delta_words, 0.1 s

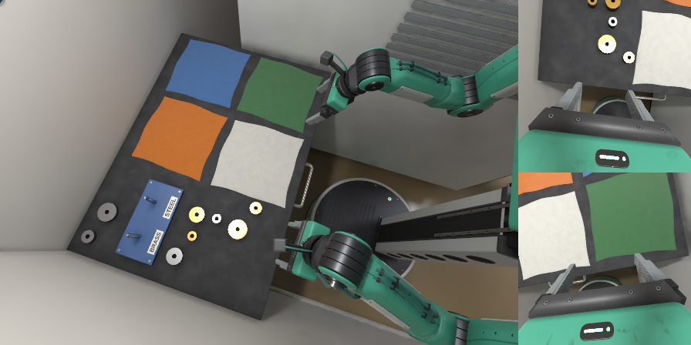R 176 657 420, -41 90 14, 34 1 94, 110. L 72 634 13, -36 92 14, 35 0 93, 84. Base. Camera 1606, 0 96 30, 100 0 0

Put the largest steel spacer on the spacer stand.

R left 1 L left 1 B557500500
